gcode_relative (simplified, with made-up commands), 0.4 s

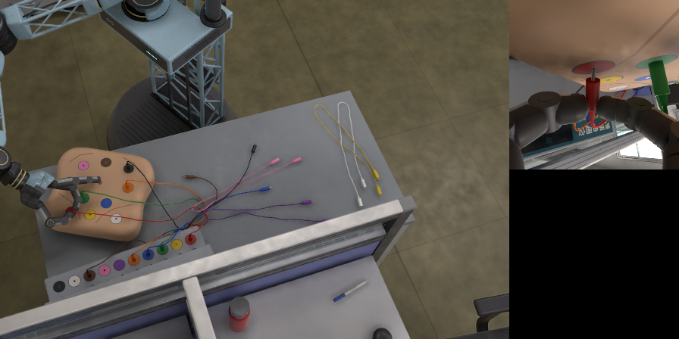R 693 347 109, -32 74 -59, -95 -26 19, 6, tips 0 -17 157, 30 116 164, 0 12 160, -30 115 165. Base. Camera 952 1186 1811, -39 -28 -88, -67 74 6

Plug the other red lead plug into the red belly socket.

G91 G1 X0.2 Y-2.5 Z0.2 A0.0 B-0.5 C0.0 S0.0
